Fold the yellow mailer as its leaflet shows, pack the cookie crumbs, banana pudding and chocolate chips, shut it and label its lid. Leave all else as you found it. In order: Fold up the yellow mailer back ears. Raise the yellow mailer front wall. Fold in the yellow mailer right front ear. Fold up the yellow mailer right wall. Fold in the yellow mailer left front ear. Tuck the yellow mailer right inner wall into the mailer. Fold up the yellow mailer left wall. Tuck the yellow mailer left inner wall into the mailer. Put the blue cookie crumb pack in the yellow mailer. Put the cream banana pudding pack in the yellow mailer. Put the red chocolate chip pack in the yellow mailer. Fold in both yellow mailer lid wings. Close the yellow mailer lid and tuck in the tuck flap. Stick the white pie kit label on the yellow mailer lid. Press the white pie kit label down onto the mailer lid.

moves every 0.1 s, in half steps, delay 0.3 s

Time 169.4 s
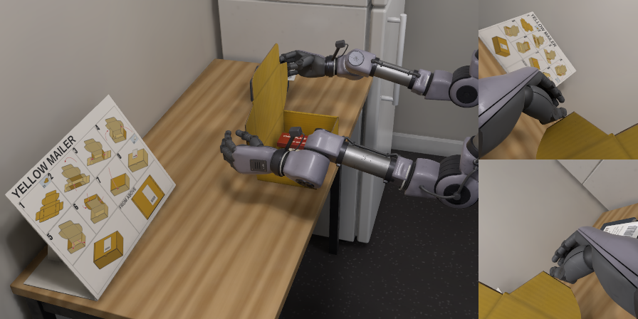C535 R516693647412500453453500588009t516536625i522559626m505560626r488560621l469561609e641698608 L483693557462500592592500538009t515465624i522441626m505441625r488440622l469439610e604698506

R517500484t499494501 L525500502t500506501
R516500482t499491501 L527500506t500509502
R513500481t499489502 L525498506t499511503
R506500484t499485503 L517498508t499514503
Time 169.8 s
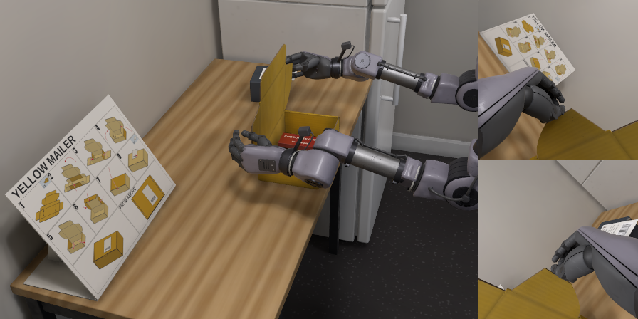C535 R520693644412500452452499588002t516542623i522559626m505560626r488560621l469561609e645700606 L489693556462500593593500538003t515458622i522441626m505441625r488440622l469439610e609700505

Rt499482504 Lt499517504
Rt498482504 Lt500518504
Rt498486503 Lt499515503
R498502496 Lt499510501
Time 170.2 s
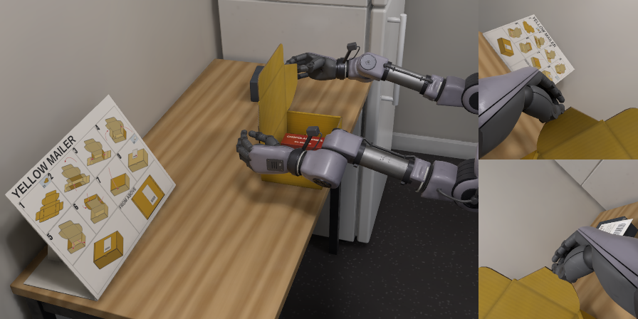C535 R522693642412500452452499588007t516538623i522559626m505560626r488560621l469561609e647700604 L492693556462500593593500538007t515462623i522441626m505441625r488440622l469439610e612701505

Lt499506500
Rt498496500 Lt499503500
Rt498498500 Lt499501500
Rt498500500 Lt498500500
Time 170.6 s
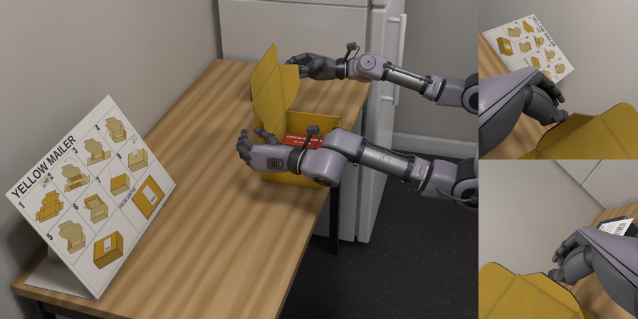C535 R522692642412500452452500588017t515528626i522559626m505560626r488560621l469561609e647700603 L492692557462500593593500538017t516473625i522441626m505441625r488440622l469439610e612701506

Rt498501500 Lt498498500
R501500497t498501499 L501502502t498498500
R505500498t499501499 L504500500t499498500
R508498499t499501500 L505500498
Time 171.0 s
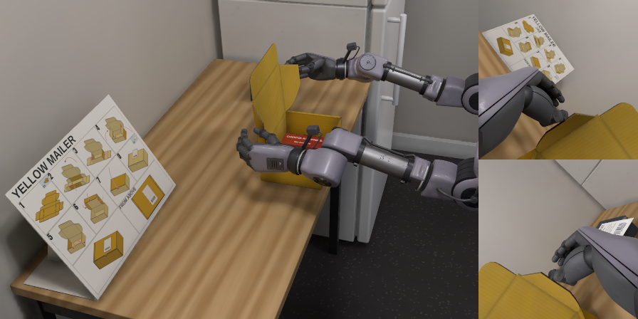C535 R522692642412500452452500588014t514530625i522559626m505560626r488560621l469561609e647700603 L492692557462500593593500538014t515470625i522441626m505441625r488440622l469439610e612701506

R509498500t499500500 L505498498t500500499
R506498495t501500500 L508498503
R505500487 L513498509t500501500
R505500482 L514500511t500501501
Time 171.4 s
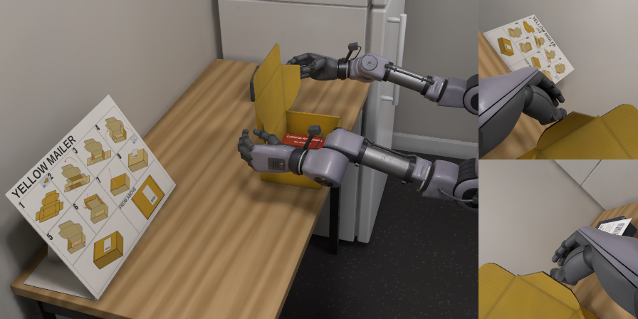C535 R524692642412500452452499588011t513533624i522559626m505560626r488560621l469561609e648701603 L493692556462500593593500538011t514466624i522441626m505441625r488440622l469439610e613701505

R504498485 L511500510
R503498488 L510500508t501503501
R501498488t501497501 L510500508
R503500488 L512500508
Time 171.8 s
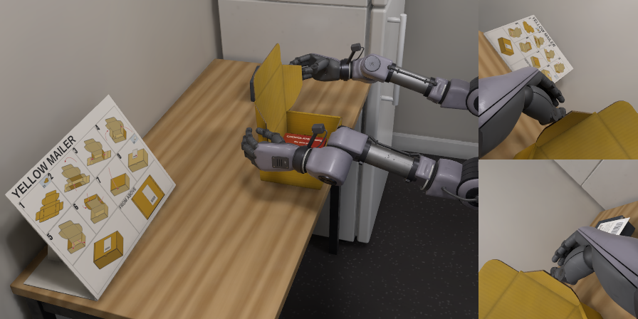C535 R525692639412500452452499588009t514535624i522559626m505560626r488560621l469561609e650701600 L495692557462500593593500538009t514464624i522441626m505441625r488440622l469439610e616701507

R503500488 L511500506t500504501
R503498488 L510500507
R503498488 L510500507
R501498488t501498501 L510498508500502500500
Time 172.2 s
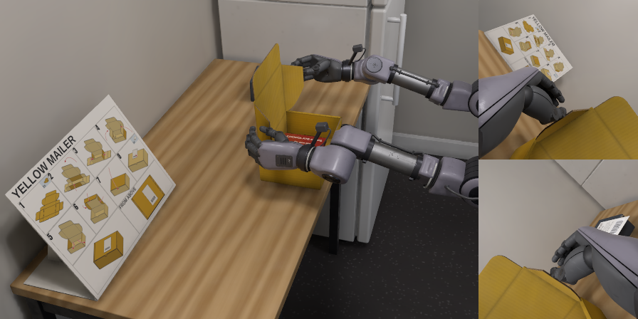C535 R526692637412500452452499588010t515534624i522559626m505560626r488560621l469561609e650701598 L498692559462500593593500538010t515465624i522441626m505441625r488440622l469439610e618701509

R501500488500498500500 L509500509500504500500
R500500489500496500500 L509498509500504500500
R500498489500496500500 L507500510500504500500t501503500
R499498492500496500500 L506500508500504500500
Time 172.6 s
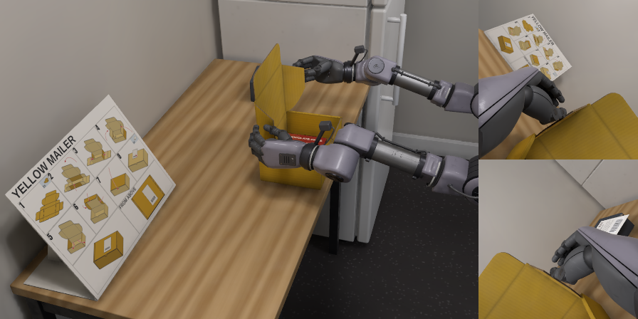C535 R526692634412500452452499588010t515534625i522559626m505560626r488560621l469561609e651701595 L500692560463500593593500537010t515466625i522441626m505441625r488440622l469439610e620701509

L502500504
hold
Rt500496501
Rt500496500 Lt500505501i500499500m500499500r500499500l500499500
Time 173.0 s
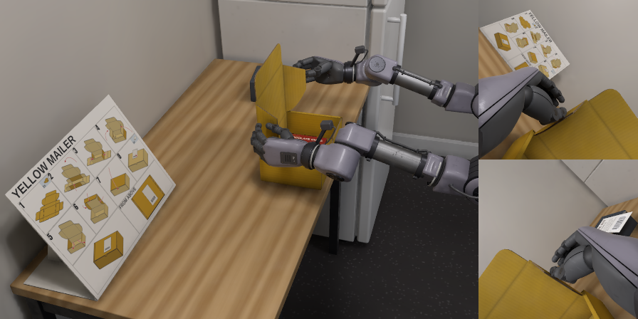C535 R526692633414500450450499586009t515535625i522559626m505560626r488560621l469561609e651701596 L501692561466500594594500534010t515466624i522441626m505441625r488440622l469439610e620702509

R499500498499496498500t500492500i500504500m500503500r500503500l499503500 L499500503500504500500t500509501i500495500m500495500r500495500l499495500
R498500495499490498500t500488500i501507500m500507500r499507500l499506500 L501500506500510500500t500514501i501492500m500492500r499492500l499493500
R495502494500486500500t500483500i501510500m500510500r499510500l498508500 L500500509500514500500t500517500i501490500m500490500r499490500l498490500
R493502490500484500500t501480499i501511500m500511500r499511500l498509500 L500502511500516500500t500520500i501489500m500489500r499490500l498491500
R491502491500484500500t500478499i501511500m500511500r499511500l498511500 L500502511500516500500t501521499i501489500m500489500r499489500l498489500
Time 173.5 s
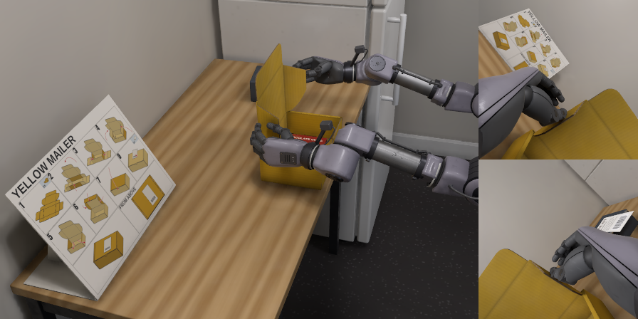C535 R526692632415500447447500585016t515531624i522563626m505563626r488563621l468564609e651702597 L501692562469500595595500531019t515470624i522436626m505436625r488436622l468435610e619702508

R491502491500484500500t500477499i501511500m500511500r499511500l498511500 L500502511500516500500t501522498i501489500m500489500r499489500l498490500
R490504493500484500500t501479499i501510500m500510500r499510500l498508500 L498502510500516500500t500519498i501491500m500491500r499491500l498492500
R490504493500484500500l499506500 L496502511500516500500l499495500
R489502496500484500500r500503500 L495504509497514499500t500505499
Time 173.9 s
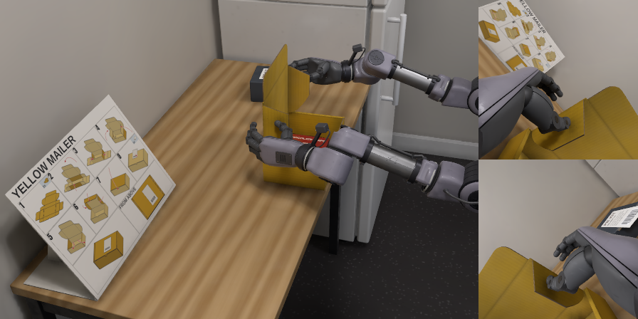C535 R525692630422500437437500578051t515511623i523576626m505577626r487577622l466577610e651701603 L501692564480500598598500520054t515491623i523422626m505422626r486422622l465422610e615702503

R489502496500484500500t499498500 L495504509498514501500t500499500
R489504496500484500500t499502501 L495504509500516500500t500496501
R489504496500484500500t499505501 L493504510500516500500t499494501
R489504494500486500500t498507501 L494502511500514500500t499494501
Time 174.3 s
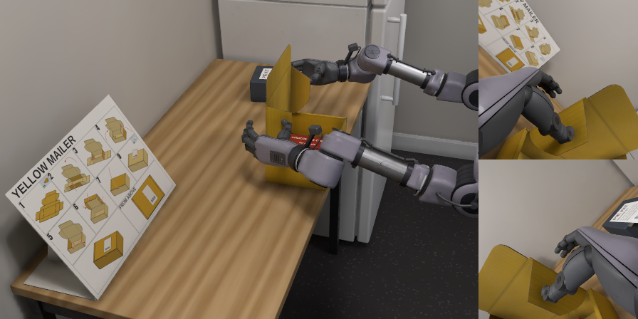C535 R523693629430500429429500570070t516498622i524583626m505583626r486583622l464583610e648700610 L501693566491500600600500509069t516501622i524417626m505417625r486417622l464417610e609701499

R488502492502486499500t498507500 L495502513500514500500t498494501
R485502491502484499500t498507500 L495502513500514500500t498495501
R483500492500484500500t499506500 L492502517498514501500t498495500
R483500492500490500500t499506500 L493500519498510501500t499496500
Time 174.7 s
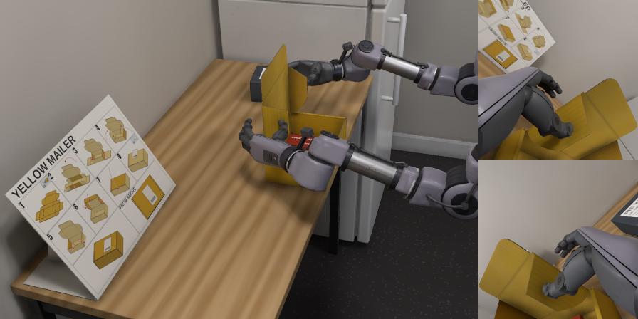C535 R521693627440500420420500560062t515506623i524583626m505583626r486583622l464583610e645698616 L500693569504500600600500496061t515493624i524417626m505417625r486417622l464417610e603699497

R487500491t499505500 L496500515t499497500
R492502493t499504500 L498502510t500498500
hold
hold
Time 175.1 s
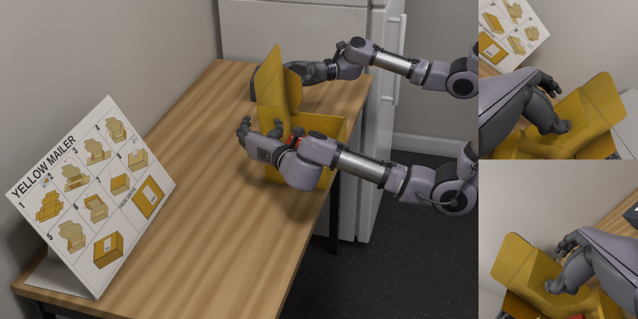C535 R518693625445500416416500555057t515511623i524583626m505583626r486583622l464583610e640696618 L499693571510500600600500490057t515489624i524417626m505417625r486417622l464417610e598697498

hold
hold
R508502490500496500500t500504501i500498500m500497500r500497500l500498500 L513502501500506500500t500496501i500502500m500503500r500503500l500501500
R518504481500490500500t500506501i500495500m500495500r500495500l501496500 L523504503500512500500t500495501i500504500m500505500r500505500l501503500
R512504479500486500500m500495500 L520504506500516500500t500495501m500505500
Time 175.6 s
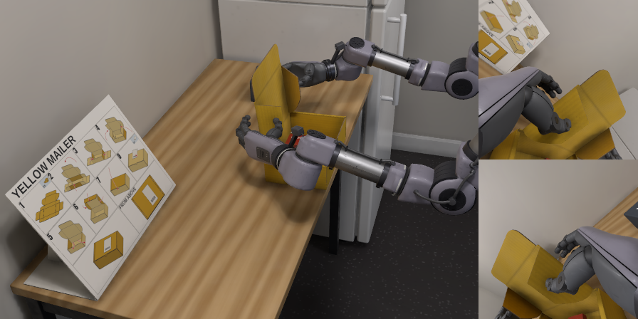C535 R518694625445500417417500555055t515512623i524583626m505583626r486583622l464583610e640696618 L499694572510500600600500490056t515488624i524417626m505417625r486417622l464417610e598697498

R502502484500486500500t500504501i500495500m500494500r500495500l501496500 L509500511502516499500t500496500i500505500m500505500r500505500l501503499
R493498490500486500500t500503500i500495500m500494500r500495500l501496500 L502498514500514500500t500496500i499506500m500505500r500505500
R493498490500486500500t500503500i499494500m500494500r500495500l501496500 L503498512500514500500t500496500i499506500m500505500r500505500l501503500
R495500489500486500500t500504500i499494500m500494500r500495500l501496500 L505502511500514500500t500496500i499507500m500505500r500506500l501506500
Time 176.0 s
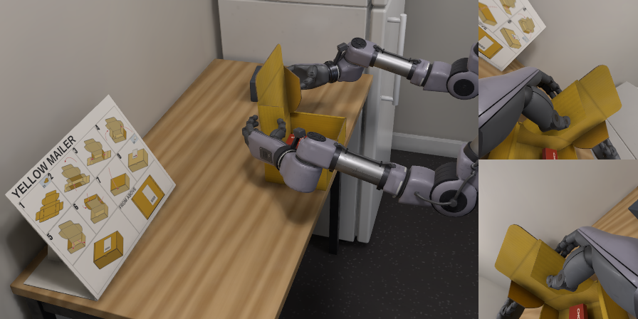C535 R521694621452500412412500548044t515519624i523578626m505577626r486578622l465579610e640696619 L503694573520500598598500480045t515482625i523421626m505422626r486422622l465420610e596696497

R495500489500486500500t500499500i499494500m500494500r500495500l501496500 L502500510500514500500t500503500i499507500m500505500r501506500
R496498491500488500500i500500499m500497500r500495500l501496500 L502500510500512500500i499507500m500505500r501506500l501505500
R499498492500490500500t502507499i500497499m500499499r501494500l501494500 L503498507500510500500i500502499m500505500r501506500l501505500
R499500492t502509498i500497499m500501499l501494500 L503498507m500505500r501506500l501505500
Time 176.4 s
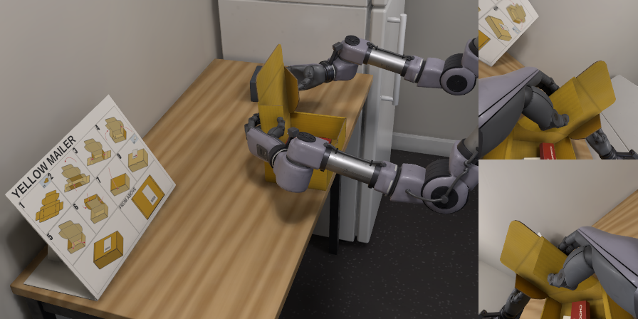C535 R520694619463500407407500537034t514521624i523570626m505569626r487571622l467573610e636694621 L504694575531500595595500469035t514480624i522430626m505430626r487430622l466427609e592694498

R497500493t501508499m500499499r500496500l501495500 L501500508m500506500r501506500l501505500
R494500492t501506499i500496500m500498500r500498499 L501500513m500506500r500501500l501505500
R490500492t501506499i500496499r500498499 L499500513t501490499i500504500m500501499r500502499l501505500
R490500492t501506499i500495499m500497500r500498499l500498500 L498500514t501489498m500499499r500502499
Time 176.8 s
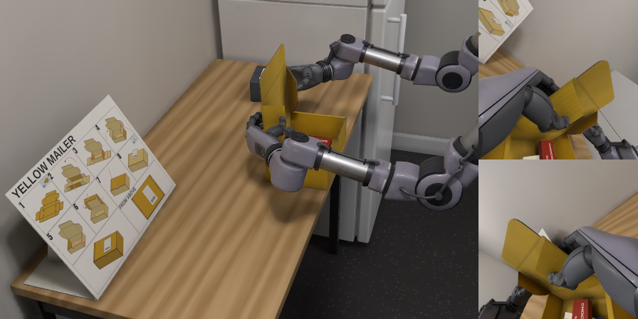C535 R520694618466500406406500534029t515525624i522569625m505569625r487567622l468567610e635693622 L505694576534500594594500466035t514483624i522432625m505435626r488436622l468432609e590693499

R490500493t501507499i500495499m500497499r500500501 L497500512t501489498i500505499m500500499l501504500
R490498493t501506499i500494499m500497499l500498500 L496498511t501493499m500503499r500501500
R490498493t501507498i500494499m500497499r500499500l500498500 L495498509m500503500
R491498495t501508498i500494499m500497500r500498499 L494500507t501495500i500503500l500502500
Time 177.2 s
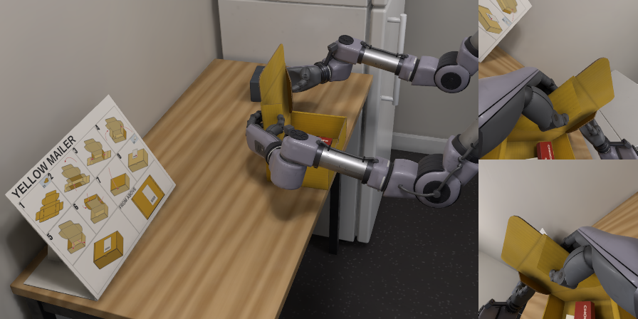C535 R518694616466500406406500534019t515531623i522565624m505565624r488565621l468564610e633692621 L504694579534500594594500466024t515475623i522436625m505436625r488438621l469438609e589693501

R493500499t501508498i500494499m500497500r500498499l500498500 L494500507t501495500i500503500m500502500r500501500
R488500503t501509498i500493499m500497500 L490500507t501493499i500504499m500503499l500502500
R481500506t501509498i500493498m500497499l500498500 L482498508t501492498i500505499m500504499l501503500
R477498508t501510497i499493498m500497499l501498500 L475498509t501491498i500505499m500504499r500501500
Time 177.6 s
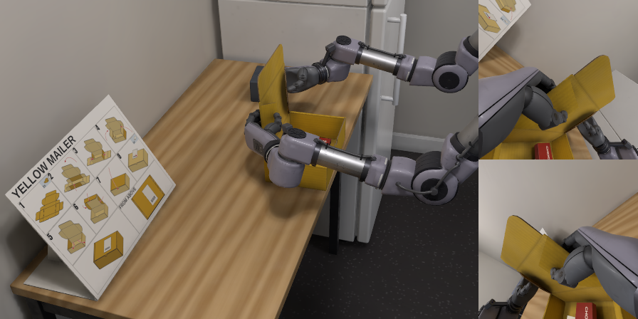C535 R516694615466500406406500534012t515535622i522562624m505562624r488564621l469562610e631691620 L504694580534500594594500466018t515471623i522438624m505439625r488439621l469440609e588692502

R477498508t501510497i500493498m500497499r500499500l501497500 L477498508t501491498i500505499m500504499
R477500508t501510497i499492498m500497500 L477500508t501491498i500506499m500504499r500501500l500502500
R480500509t501512496i499491498m500497500 L479500507t501491497i499506498m500505499r500502500
R485500507t501514495i499490497m500496499r500499500l500498500 Lt501491497i500506498l500502500
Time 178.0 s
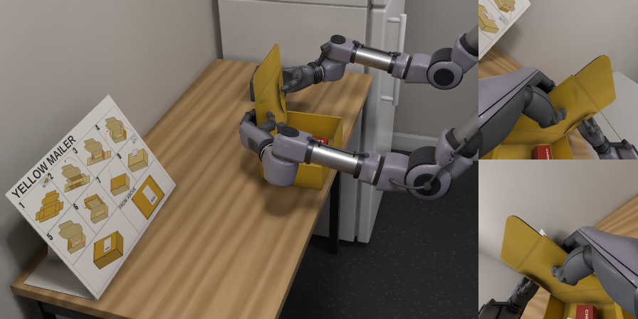C535 R512694617466500406406500534005t514538622i521558624m505559623r488563621l469560610e627688622 L500694582534500594594500466009t515466622i521442624m505442624r488440621l470443609e584689504

Rt502515494i499489496m500495498 L496500502t501489496i499507498m500504499r500502499l500502500
Rt502517493i499488495m500494498r500499500l500498500 Lt501488496m500505498r500502499
Rt502518493i499487495r500499500 Lt501486496i499508498l500502500
Rt502519493m500494498r500498500 Lt502484495i499509497m500506498
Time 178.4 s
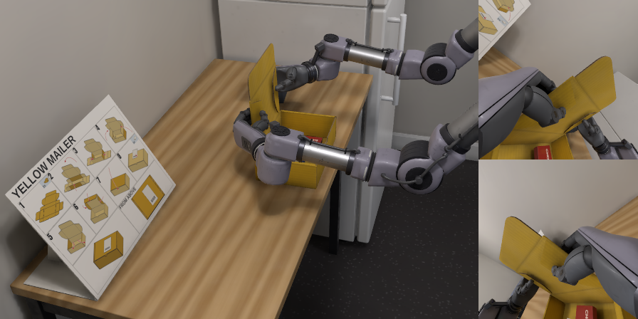C535 R509694618466500406406500534004t514538622i521558624m505558624r488562621l470557610e624686623 L497694583534500594594500466005t515464622i521444624m505444624r488442621l470445609e581687505

Rt503520492i499487495m500494497l500498500 Lt502483494i499510497m500507498l500502500
R498500501500498500500t501510497i500493498m500497499r500499500l500499500 L499500503t501491497i500505498m500504499l500501500
R494500501500496500500t500499500i500500499m500500499r500501500l500501500 L499500503500498500500t500501500i500500499m500500499l500499500
R493500503i500501500m500501500r500502500 L501500502500494500500i500499500m500499500r500499500
R500500504501504502500t500500499r500503500l500502500 L503500497500490500500t500501500i500499500m500499500l500498500
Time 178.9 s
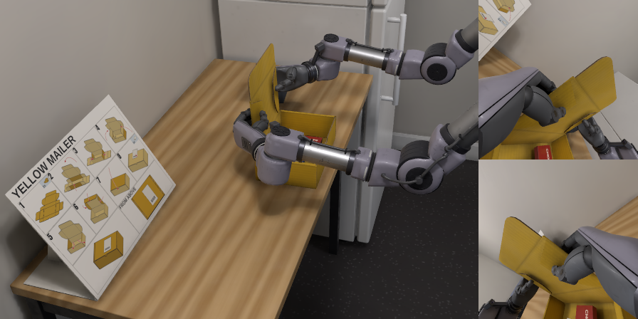C535 R509694618467500406406500533004t514538623i521558624m505557624r488560621l470556610e623686623 L496694583534500594594500466005t515465623i521445624m505445625r488443620l471447610e581687505

R509498509502510504500t500500499i500501500m500501500l500502500 L503498488501488502500i500499500m500499500r500498500l500498500
R515500513502514505500t500500499i500501500m500502500r500502500 L504498480502486505500t500501499m500499499r500498500l500498500
R517498519502516505500t500497500i500505500m500506500r500505500l499505500 L504498474501484508500t500504499i500495500m500495499r499494500l499496500
R519498522501518508500t501491501i501510500m500511500r499509501l498509500 L501498469503482507500t500509500i501489500m500488499r499490501l498491500
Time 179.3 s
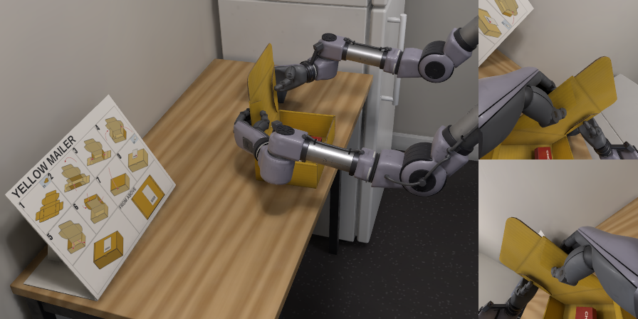C535 R509694620463500407407498537010t514534623i522560625m505559624r488563621l470558610e624686623 L497694582527500596596501473011t515468623i521442625m505442625r488442620l470444610e585689505

R521498528501520513500t502485501i501515500m500513501r499512501l497514500 L497498464504480509500t500514501i502484500m500482500r499488501l497487500
R520498535502522514500t502481501i502518500m500512501r499512501l498511500 L494498461508478512500t501517500i502481499m500484500r499488501l496482499
R518498540502524514500t502479500i501514500m500511501r499512500l497512500 L492498458509476516500t501518500i501488500m500489501r499487500l497485500
R519496542501526517500i501509500m500511500r499511500l497512500 L491498456509476516500t501518499i501492501m500491501r499488500l498489500
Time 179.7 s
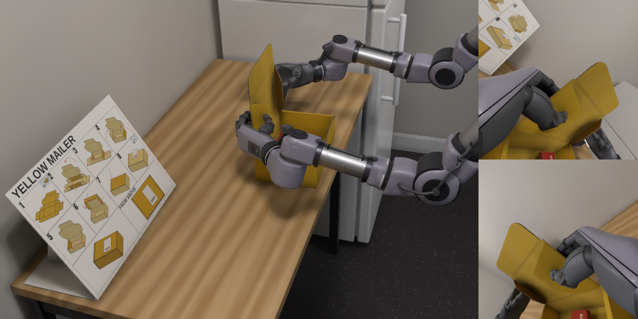C535 R513693625451498413413491549035t515523624i523573625m505572625r487574622l467570610e632691623 L496693575513499599599508487038t515481624i523428625m505427624r487430621l468433610e591693500

R520498544501526522500t500492500i501507500m500511500r499511500l497513499 L487498451512474517500t500511500i501493501m500491501r499488500l498489500
R520498550500528524500t499495501i501507501m500511500r499510500l498511499 L485498447515472519500i501491500m500490500r499489500l498491500
R515498544500522520500m500507500r499506500 L487498457511476515500t499499501
Rt499499500i500502500r500502500 L491498475l499497499
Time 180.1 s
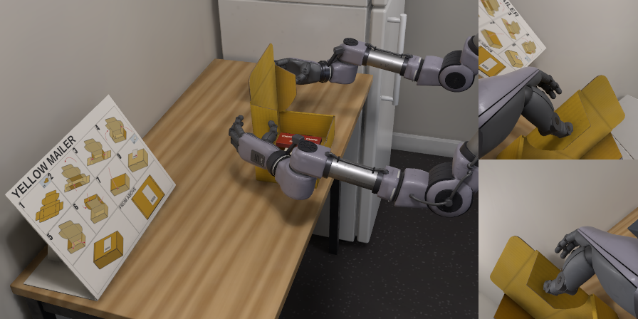C535 R516692635436492423426480564066t516505624i524587625m505586625r486588622l464586609e639694625 L493693565496492600598520506070t516499623i524414625m505415625r486415622l464415610e595696493

R501498506499504503500r500499500 Lt500498501i500499500
hold
R502500499500500500500 Lt500499500
hold
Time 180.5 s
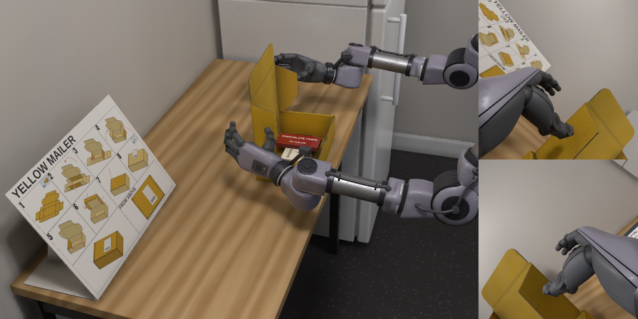C535 R518692639431488429433475570072t515503624i524590625m505591625r485591622l463590609e642694628 L491692561488488599596525515074t515498624i525409625m505410625r485409622l463413610e596696489

R500500500
hold
L501498502
hold
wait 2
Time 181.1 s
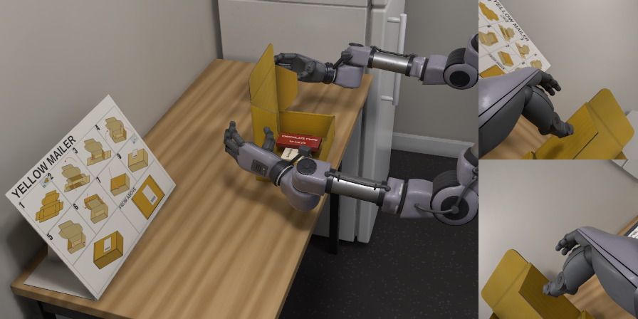C535 R518692639431488429433475570072t515503624i524590625m505591625r485591622l463590609e642694628 L491692561488488599596525514073t515497624i525409625m505410625r485409622l463413610e595696489

Rt500499500i500501500
Rt500496500i500505500m500503500r501493499l500499500
Rt500491500i501510500m500508500r502474491l504482502
Rt500488499i501510500m500512500r503455470l509456491
Rt500489499i501509499m500512500r503459451l510449465
Ri501506499r501478459l506469454
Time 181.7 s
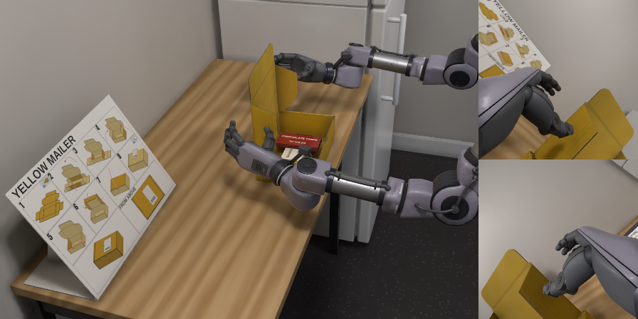C535 R518692639431488429433475570077t515501624i525594625m505592625r486586621l463589609e642694628 L491692561488488599596525514073t515497624i525409625m505410625r485409622l463413610e596696489

Rl501491465
Ri500501500r500499493l499502484
Rr500500495l500501494
R497492499503498497500t500508501i500496501m500497500l500501497 L508508494496498500500
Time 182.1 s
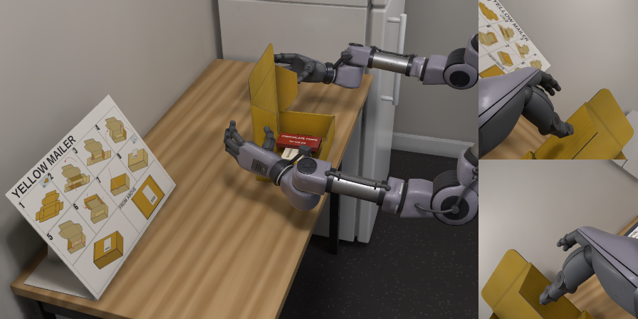C535 R518692639431488429433475570096t515488623i526606624m505606625r489540572l474536570e642694628 L491692561488488599596525514073t515497624i525409625m505410625r485409622l463413610e596696489

R496474500511494491500t500512501i499493501m500493500 L525520482487494495500
R496456500518492485500t500513501i499491501m500490500 L538528472481490491500
R496448502520490482500t500511500i499491500m500489500 L541526470482490490500
R492438501521490479500t500511500i499490500m500489500 L541526475482490490500
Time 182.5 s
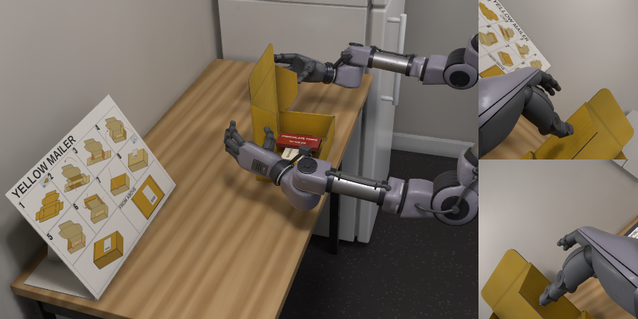C535 R517691639432490428431475568096t515492624i526603625m505604625r489540566l473537560e642694628 L492693560487490599596525515073t515497624i525409625m505410625r485409622l463413610e599697488

R490434502524488476500t500511500i499490500m500489500 L539530480481490491500
R489428500526488475500t500511500i499490500m500490500 L544538487478488490500
R488432497528488474500t500511500i499490500m500490500 L547544497475488489500
R485434487528486474500t500510500i499489500m500489500 L548548509475486489500
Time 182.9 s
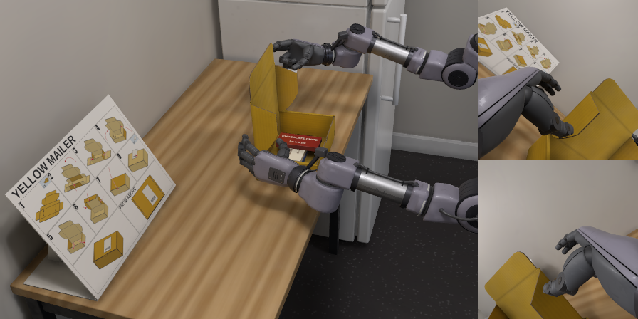C535 R516678639439514422422476557064t515509624i524589626m505588625r489540566l473537560e638692628 L502701554479507598596519519073t515497624i525409625m505410625r485409622l463413610e614702488

R482438475528486474500t500502500i499489500m500489500 L547550521475486489500
R482448464528488474500t500502500i500495500m500495500 L536544521481490491500
R478456451528486474500t500502500i500496500m500496500 L518534511489496494500
R476468441526486475500 L503522501
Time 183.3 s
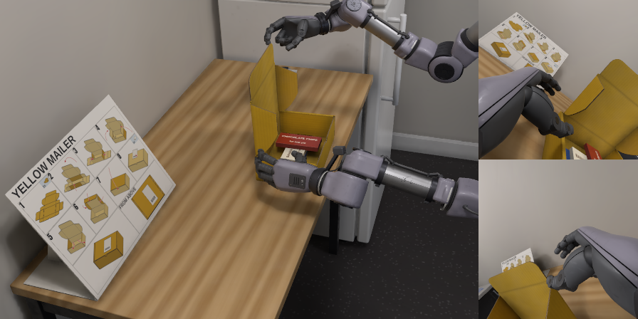C535 R514666637451540422413481545040t515520624i523575626m505575625r489540566l473537560e626685628 L512711555472526592596516525073t515497624i525409625m505410625r485409622l463413610e628703499

R474476437526486475500t501506499i500495499m500496499l500500499 L497518499498500501500
R482486451521490479500t500501500i500499500m500499500 L500516500
R492494477512494488500 L500512500t496499500
Lt493498500
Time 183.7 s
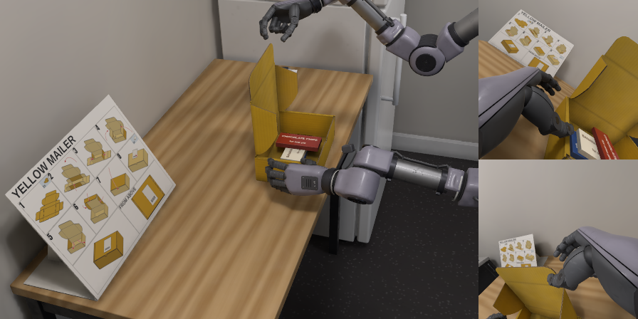C535 R510659627466559427407489535034t515522624i523571626m505571625r489540566l473537560e610676619 L514716556470531590595514526074t517498624i525409625m505410625r485409622l463413610e631703502

R500498500m500501500 Lt491498500
Lt490498500
R500500500 Lt489498500
Lt488498499
